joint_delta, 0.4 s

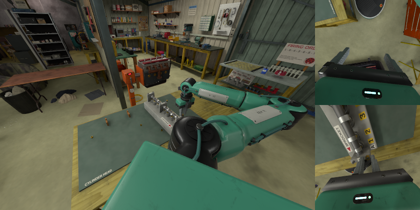R joints 95 138 -97 126 -95 89 29, 148 -628 184, 0 0 -100, -65 -76 0, 22. L joints 159 55 -115 110 -43 109 -91, 377 296 575, -1 0 -100, -57 82 1, 110. Torso joints 726. Base. Head -66 38. Camera 87 -79 670, 32 -71 -62, -91 -41 0

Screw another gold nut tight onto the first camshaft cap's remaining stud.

R500481539509526531401500 L500500500501500499500500 B500500500 E500500
